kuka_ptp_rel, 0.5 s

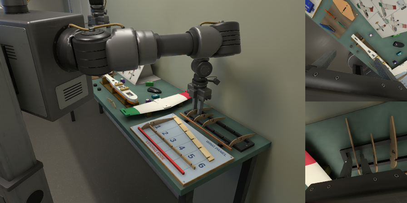R joints 94 49 -115 90 -69 3 161, 529 -419 25, 0 -1 -100, -50 -86 1, 24. L joints 123 11 -129 70 -72 41 144, 624 200 275, 0 0 -100, 0 -100 0, 110. Torso joints 762. Base. Camera -375 -668 548, 78 42 -46, 47 -88 0

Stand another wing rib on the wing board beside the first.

R: PTP_REL {A1 -0.13, A2 0.32, A3 0.13, A4 0.23, A5 0.40, A6 -0.24, A7 -0.06}
R: GRIP(1.4)
L: PTP_REL {A1 -0.03, A2 -0.03, A3 -0.04, A4 -0.09, A5 0.01, A6 0.04, A7 -0.06}
